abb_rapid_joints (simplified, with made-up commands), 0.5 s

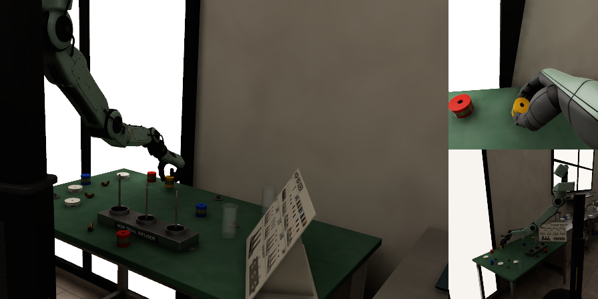R joints 3 38 40 -23 -41 69, 846 -62 56, 29 23 -93, 62 -78 0, 34, tips 20 28 148, 31 81 150, 8 82 150, -13 48 74. Torso joints 766. Base. Camera -1035 -795 660, 94 25 -23, 27 -96 5
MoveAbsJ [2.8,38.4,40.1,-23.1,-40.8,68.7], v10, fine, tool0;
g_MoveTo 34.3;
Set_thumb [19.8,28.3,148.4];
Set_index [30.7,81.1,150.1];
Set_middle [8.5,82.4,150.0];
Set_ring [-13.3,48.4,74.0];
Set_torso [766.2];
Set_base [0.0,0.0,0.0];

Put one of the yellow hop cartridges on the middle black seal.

MoveAbsJ [2.9,36.3,49.9,-20.1,-48.0,64.5], v80, fine, tool0;
g_MoveTo 19.1;
Set_thumb [20.9,43.4,144.6];
Set_index [29.7,74.0,148.0];
Set_middle [7.4,74.2,146.9];
Set_ring [-13.4,50.3,68.1];
Set_base [-0.2,0.0,0.0];
